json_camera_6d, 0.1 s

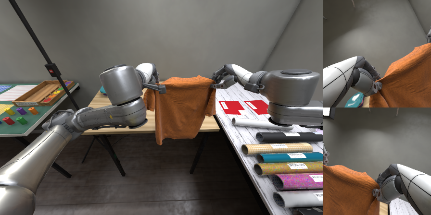R 215 -95 491, -41 30 86, -7 -95 30, 0, tips 18 48 132, 26 61 135, 6 60 134, -11 56 131. L -27 -93 486, 21 31 93, -5 95 -30, 0, tips 18 -46 133, 24 -61 136, 6 -58 135, -11 -53 132. Base. Camera 556, 0 -76 -65
{"right": {"position": [0.215, -0.095, 0.491], "rotation": [-0.908, -0.068, -0.413, -0.066, -0.951, 0.302], "gripper": 0.000, "thumb": [0.018, 0.048, 0.132], "index": [0.026, 0.061, 0.135], "middle": [0.006, 0.060, 0.134], "ring": [-0.011, 0.056, 0.131]}, "left": {"position": [-0.027, -0.093, 0.486], "rotation": [0.977, -0.013, -0.213, -0.054, 0.951, -0.304], "gripper": 0.000, "thumb": [0.018, -0.046, 0.133], "index": [0.024, -0.061, 0.136], "middle": [0.006, -0.058, 0.135], "ring": [-0.011, -0.053, 0.132]}, "base": [0.000, 0.000, 0.000]}

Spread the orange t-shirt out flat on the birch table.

{"right": {"position": [0.214, -0.092, 0.493], "rotation": [-0.909, -0.068, -0.410, -0.068, -0.949, 0.307], "gripper": 0.000, "thumb": [0.019, 0.062, 0.126], "index": [0.023, 0.048, 0.130], "middle": [0.006, 0.055, 0.132], "ring": [-0.011, 0.056, 0.131]}, "left": {"position": [-0.028, -0.090, 0.489], "rotation": [0.977, -0.013, -0.213, -0.054, 0.950, -0.309], "gripper": 0.000, "thumb": [0.020, -0.063, 0.125], "index": [0.022, -0.047, 0.131], "middle": [0.006, -0.053, 0.132], "ring": [-0.011, -0.054, 0.132]}, "base": [0.000, 0.000, 0.000]}
